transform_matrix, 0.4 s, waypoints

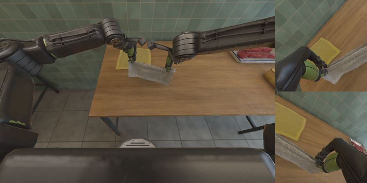R 477 -158 174, 6 0 -100, 95 -32 6, 1, tips 13 33 125, 24 48 125, 6 50 125, -10 43 56, -22 42 51. L 541 26 173, 2 -5 -100, -94 33 -4, 1, tips 17 -33 125, 25 -48 125, 6 -49 125, -10 -43 56, -22 -42 51. Base. Head 0 57. Camera 93 -1 541, 54 0 -84, 0 -100 0
right matrix: 0.316 0.947 0.061 0.477 0.949 -0.316 -0.002 -0.158 0.017 0.059 -0.998 0.174; gripper: 0.001; thumb: 0.013 0.033 0.125; index: 0.024 0.048 0.125; middle: 0.006 0.050 0.125; ring: -0.010 0.043 0.056; little: -0.022 0.042 0.051
left matrix: -0.332 -0.943 0.018 0.541 -0.942 0.331 -0.054 0.026 0.045 -0.035 -0.998 0.173; gripper: 0.001; thumb: 0.017 -0.033 0.125; index: 0.025 -0.048 0.125; middle: 0.006 -0.049 0.125; ring: -0.010 -0.043 0.056; little: -0.022 -0.042 0.051
base: 0.000 0.000 0.000
head: -0.002 0.999

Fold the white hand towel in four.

right matrix: 0.422 0.903 0.082 0.488 0.907 -0.422 -0.015 -0.182 0.021 0.081 -0.996 0.176; gripper: 0.000; thumb: 0.017 0.056 0.117; index: 0.020 0.038 0.121; middle: 0.005 0.042 0.121; ring: -0.011 0.042 0.056
left matrix: -0.436 -0.899 0.038 0.574 -0.899 0.433 -0.062 -0.005 0.039 -0.061 -0.997 0.174; gripper: 0.000; thumb: 0.017 -0.054 0.118; index: 0.021 -0.039 0.122; middle: 0.005 -0.041 0.121; little: -0.021 -0.041 0.052
